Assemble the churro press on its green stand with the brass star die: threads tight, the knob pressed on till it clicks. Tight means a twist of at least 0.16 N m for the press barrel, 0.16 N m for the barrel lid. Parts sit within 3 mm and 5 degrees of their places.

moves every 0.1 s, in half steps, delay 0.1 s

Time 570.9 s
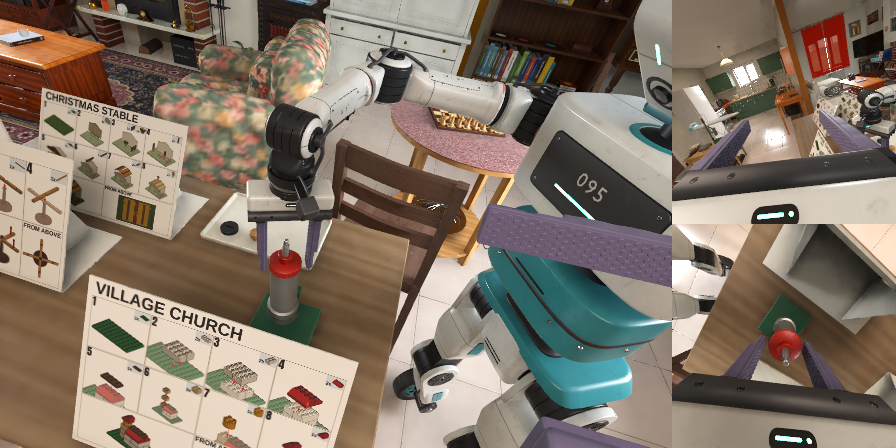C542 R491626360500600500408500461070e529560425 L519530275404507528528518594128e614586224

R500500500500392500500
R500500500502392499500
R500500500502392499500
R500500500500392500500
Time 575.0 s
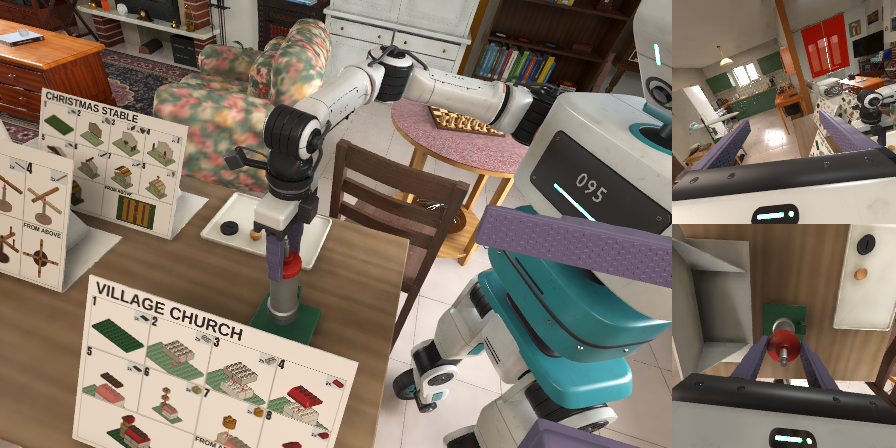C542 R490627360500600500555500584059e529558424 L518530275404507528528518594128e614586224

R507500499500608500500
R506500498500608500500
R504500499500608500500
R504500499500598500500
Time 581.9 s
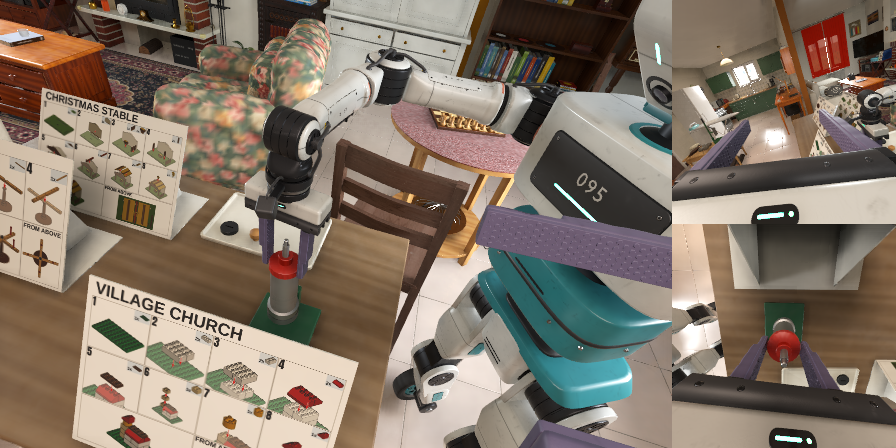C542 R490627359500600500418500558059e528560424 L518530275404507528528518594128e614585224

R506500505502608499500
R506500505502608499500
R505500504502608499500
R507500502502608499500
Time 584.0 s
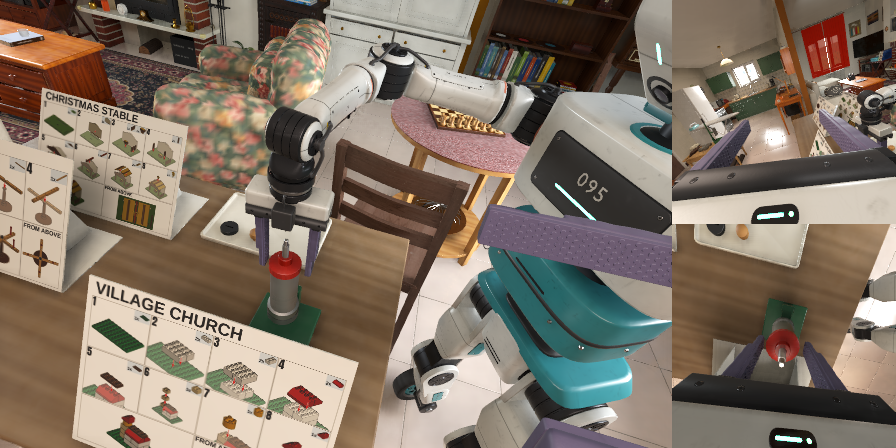C542 R491627360500600501598500481069e529557424 L519530275404507528528518594128e614585224

R500500500500426500500
R500500500500400500500
R500500500500394500500
R498500501500392500500
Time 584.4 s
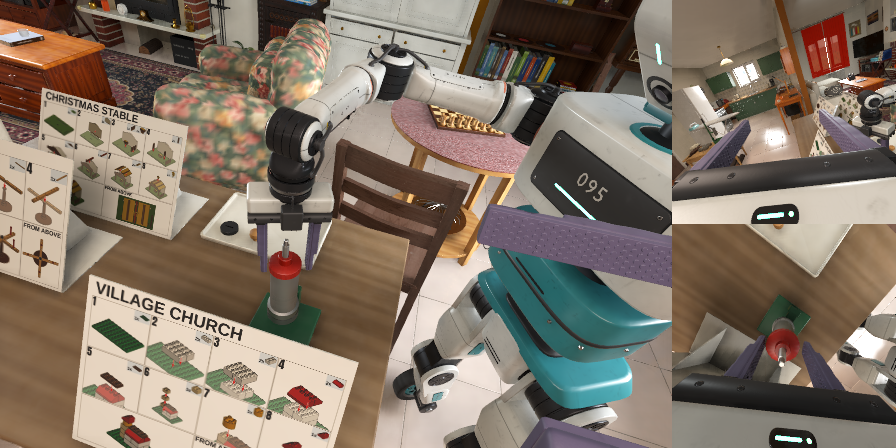C542 R491627360500600500593500536069e529558424 L519530275404507528528518594128e614585224

R500500500500392500500e500498500
R500500500500392500500
R500500500500392500500
R500500500500392500500
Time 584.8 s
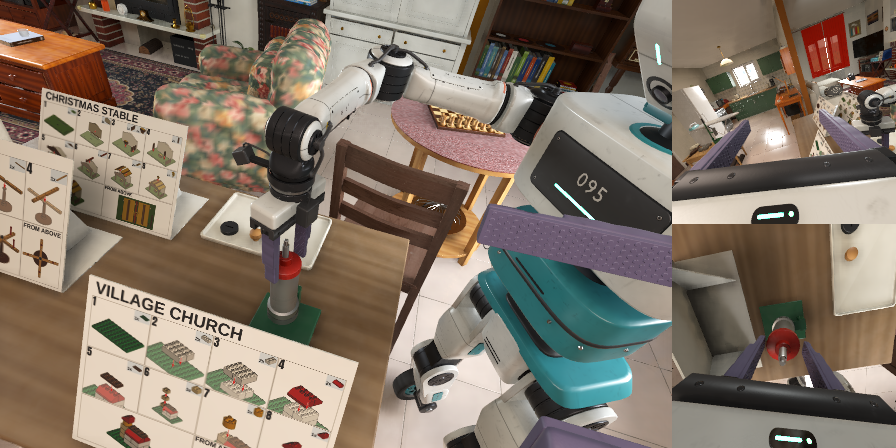C542 R491627360500600500537500593069e529558424 L519530275404507528528518594128e614585224

R500500500500392500500
R500500500500392500500
R500500500500392500500
R500500500500392500500
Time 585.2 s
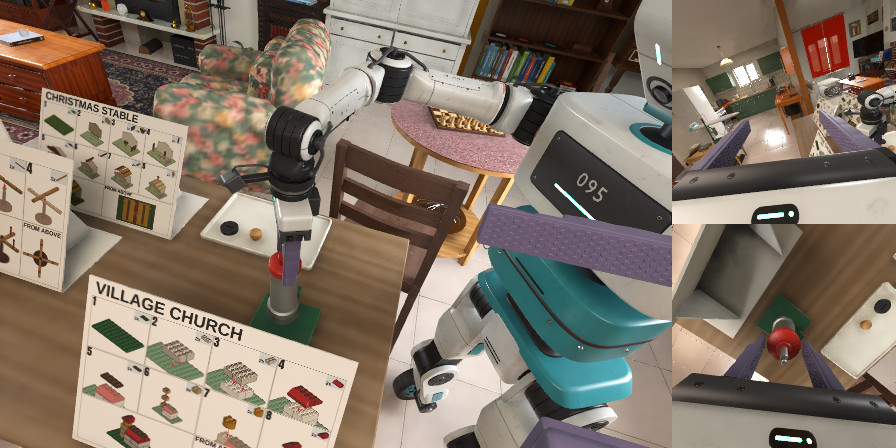C542 R491627360500600500458500591069e529559425 L519530275404507528528518594128e614585224

R500500500500392500500
R500500500500392500500
R500500500502392499500
R500500500502392499500
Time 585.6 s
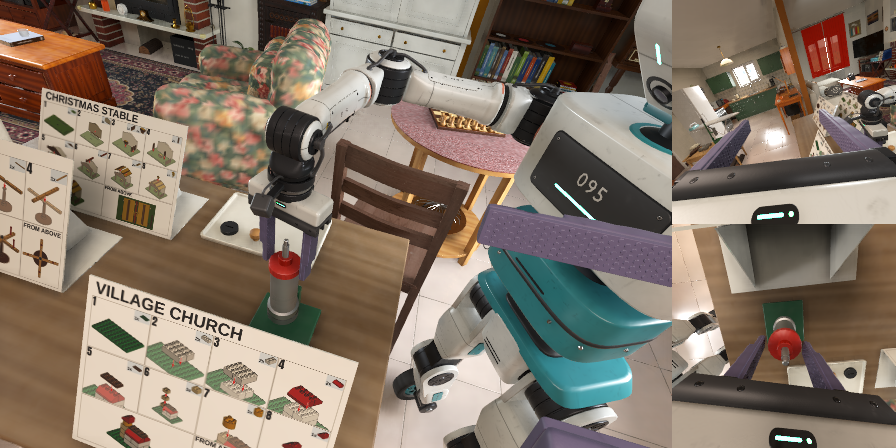C542 R491627360500600500405500531069e528560424 L519530275404507528528518594128e614585224

R500500500500392500500
R500500500500392500500
R500500500500392500500
R500500500500392500500
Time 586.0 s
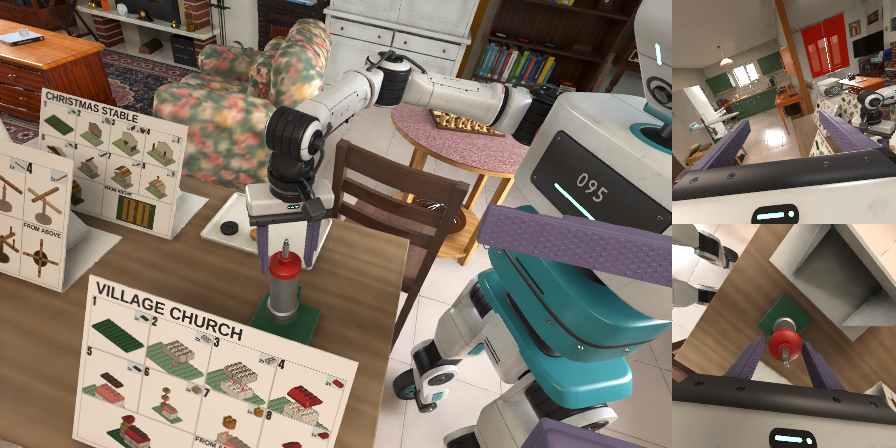C542 R491627360500600500412500452069e528561424 L519530275404507528528518594128e614585224

R500500500500392500500e500494500
R500500500502392499500
R499500498502392499500
R500502500500392500500
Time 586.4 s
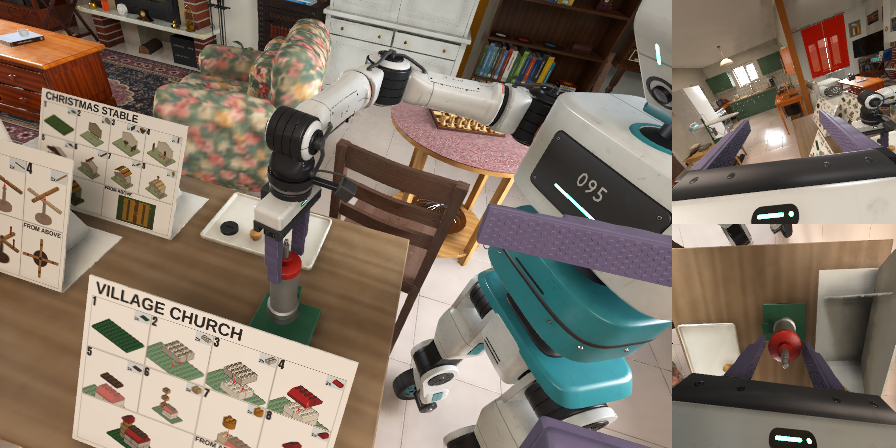C542 R491627360500600501485501401069e528561424 L519530275404507528528518594128e614585224

R500500500500392500500
R500500500500392500500
R500500500500392500500
R500500500500420500500
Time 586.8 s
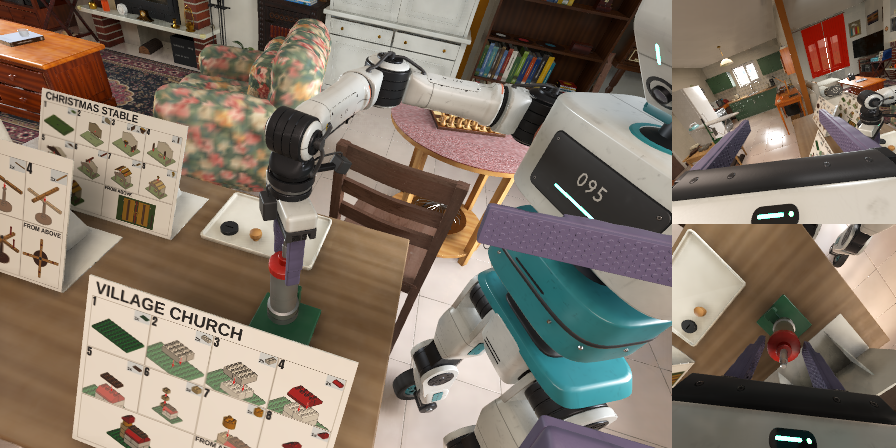C542 R491627360500600500554500416069e528562425 L519530275404507528528518594128e614585224

R500500500502464499500
R500500500
R500500500500500500500
hold
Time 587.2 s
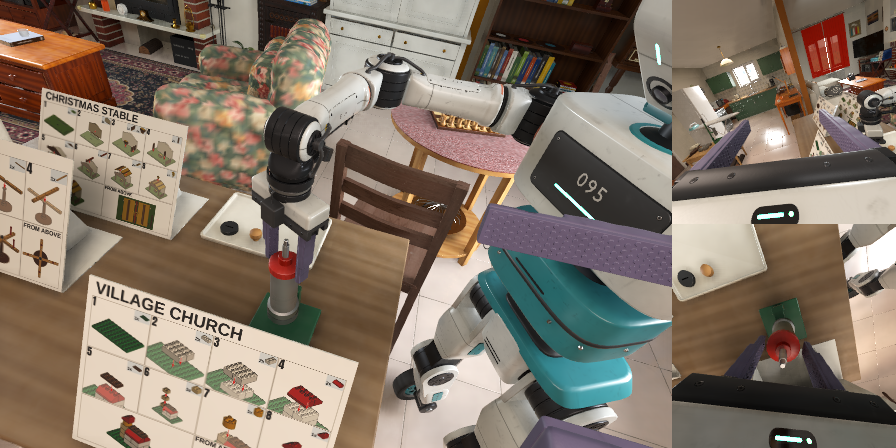C542 R491627360500600501574500433069e528562424 L519530275404507528528518594128e614585224

R498500501500500500483
R500500500
hold
hold
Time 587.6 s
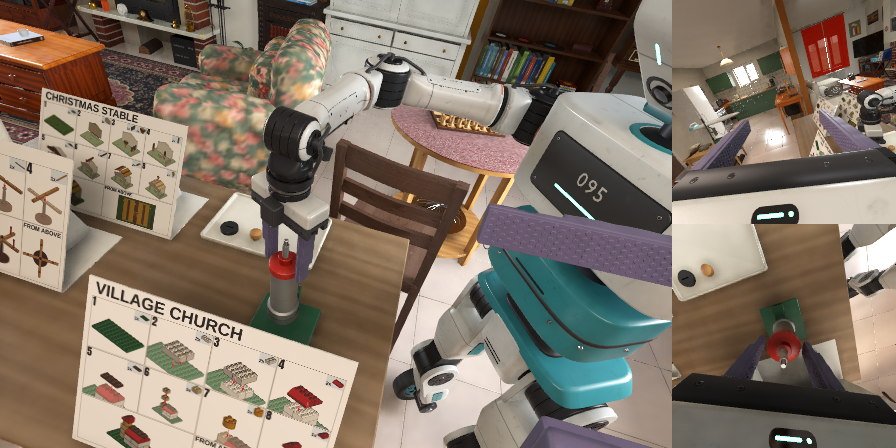C542 R491627360500600500574500433068e528562424 L519530275404507528528518594128e614585224

hold
hold
R502500499500502500500
R502500499500528500500
R502500499500568500500
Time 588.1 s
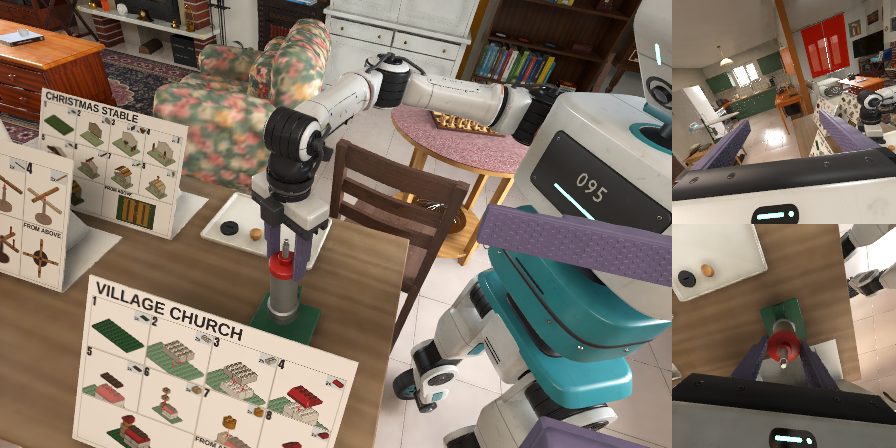C542 R490627360500600501572500431059e528562424 L519530275404507528528518594128e614585224

R500500500500594500500
R500500500500600500500
R500500500500602500500
R500500500500602500500
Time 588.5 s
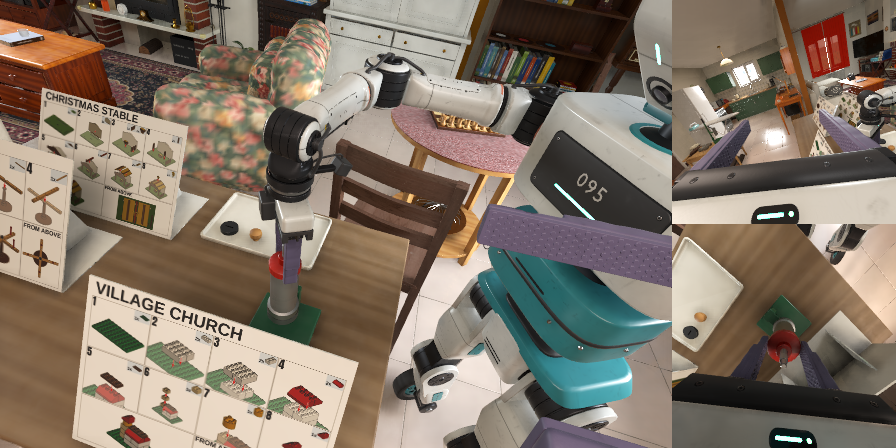C542 R491627360501600500511500401059e528562424 L519530275404507528528518594128e614585224

R501500502501602502500
R500500503501602502500e500492500
R500500503500602500500
R500500503500602500500
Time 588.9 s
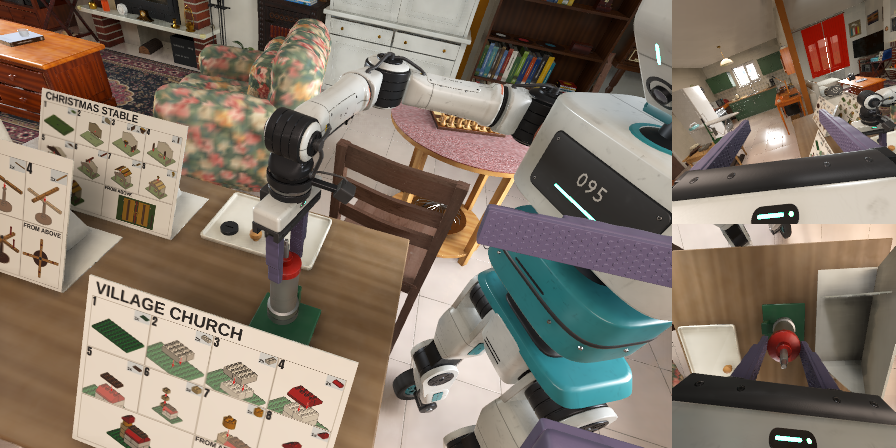C542 R490627359500600500439500421059e528561424 L519530275404507528528518594128e614585224

R501500504500602500500
R501500504500602500500
R502500503500604500500
R502500503500604500500
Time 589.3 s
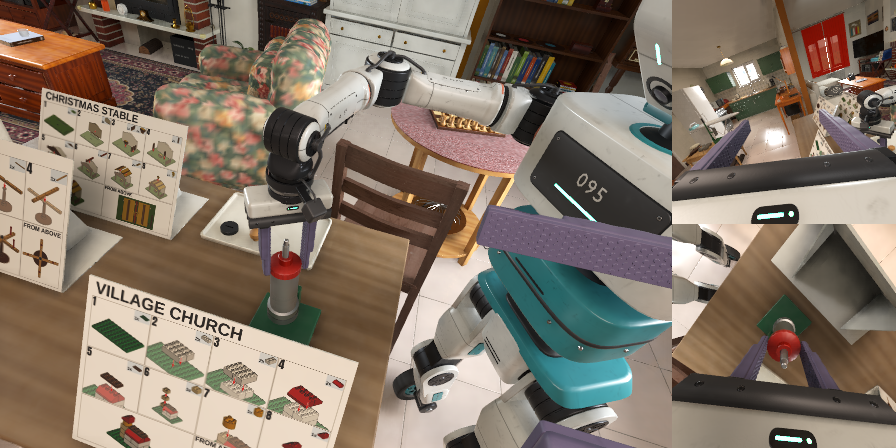C542 R490627359500600500401500486059e528561424 L518530275404507528528518594128e614585224

R504500505500602500500
R504500505501602502500
R504500505502602499500e501492502
R504500505502602499500
